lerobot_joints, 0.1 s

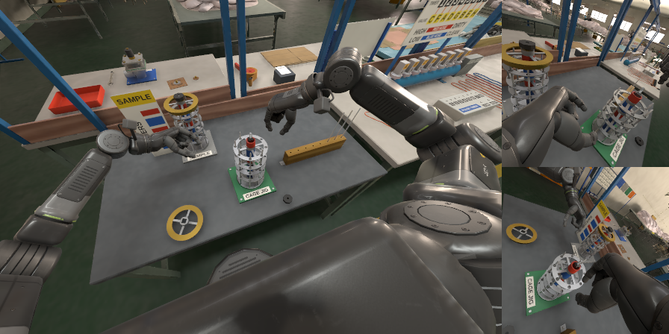R joints 49 69 -35 121 88 -71 -3, 404 -244 325, 3 4 -100, 67 74 5, 12, tips 15 28 125, 15 66 126, 7 43 73, -10 41 65, -21 39 59. L joints 51 32 -52 83 101 -52 14, 499 15 242, -41 -71 -58, -87 50 0, 29, tips 15 -16 125, 15 -76 125, 6 -44 74, -10 -40 66, -21 -39 60. Torso joints 344. Base. Head -21 54. Camera 65 -27 685, 53 -21 -82, -36 -93 0
{"right_j1.pos": 49.1, "right_j2.pos": 68.5, "right_j3.pos": -34.7, "right_j4.pos": 121.1, "right_j5.pos": 87.6, "right_j6.pos": -70.7, "right_j7.pos": -2.9, "right_grip.pos": 12, "right_thumb_x.pos": 14.7, "right_thumb_y.pos": 27.7, "right_thumb_z.pos": 124.7, "right_index_x.pos": 15.0, "right_index_y.pos": 65.7, "right_index_z.pos": 125.7, "right_middle_x.pos": 6.5, "right_middle_y.pos": 43.5, "right_middle_z.pos": 73.3, "right_ring_x.pos": -9.8, "right_ring_y.pos": 41.2, "right_ring_z.pos": 64.6, "right_little_x.pos": -21.1, "right_little_y.pos": 39.1, "right_little_z.pos": 58.6, "left_j1.pos": 51.1, "left_j2.pos": 31.9, "left_j3.pos": -52.2, "left_j4.pos": 83.1, "left_j5.pos": 101.2, "left_j6.pos": -52.3, "left_j7.pos": 14.0, "left_grip.pos": 30, "left_thumb_x.pos": 14.9, "left_thumb_y.pos": -16.3, "left_thumb_z.pos": 124.6, "left_index_x.pos": 15.3, "left_index_y.pos": -76.4, "left_index_z.pos": 125.1, "left_middle_x.pos": 6.1, "left_middle_y.pos": -43.7, "left_middle_z.pos": 74.2, "left_ring_x.pos": -9.6, "left_ring_y.pos": -40.3, "left_ring_z.pos": 65.8, "left_little_x.pos": -21.0, "left_little_y.pos": -38.9, "left_little_z.pos": 59.7, "t1.pos": 343.8, "forward.pos": 0.0, "left.pos": 0.0, "turn_left.pos": 0.0, "pan.pos": -21.0, "tilt.pos": 54.4}

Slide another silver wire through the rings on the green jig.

{"right_j1.pos": 47.7, "right_j2.pos": 74.1, "right_j3.pos": -31.3, "right_j4.pos": 115.1, "right_j5.pos": 94.4, "right_j6.pos": -70.4, "right_j7.pos": -10.5, "right_grip.pos": 12, "right_thumb_x.pos": 14.6, "right_thumb_y.pos": 27.8, "right_thumb_z.pos": 124.7, "right_index_x.pos": 14.6, "right_index_y.pos": 65.6, "right_index_z.pos": 125.4, "right_middle_x.pos": 6.5, "right_middle_y.pos": 43.6, "right_middle_z.pos": 74.0, "right_ring_x.pos": -9.8, "right_ring_y.pos": 40.2, "right_ring_z.pos": 65.6, "right_little_x.pos": -20.9, "right_little_y.pos": 38.9, "right_little_z.pos": 59.3, "left_j1.pos": 51.1, "left_j2.pos": 31.9, "left_j3.pos": -52.2, "left_j4.pos": 83.1, "left_j5.pos": 101.2, "left_j6.pos": -52.3, "left_j7.pos": 14.0, "left_grip.pos": 30, "left_thumb_x.pos": 14.9, "left_thumb_y.pos": -16.4, "left_thumb_z.pos": 124.6, "left_index_x.pos": 15.2, "left_index_y.pos": -76.4, "left_index_z.pos": 125.1, "left_middle_x.pos": 6.1, "left_middle_y.pos": -43.7, "left_middle_z.pos": 74.3, "left_ring_x.pos": -9.7, "left_ring_y.pos": -40.4, "left_ring_z.pos": 65.1, "left_little_x.pos": -20.8, "left_little_y.pos": -38.8, "left_little_z.pos": 59.8, "t1.pos": 343.8, "forward.pos": -0.1, "left.pos": 0.2, "turn_left.pos": 0.0, "pan.pos": -21.0, "tilt.pos": 54.4}
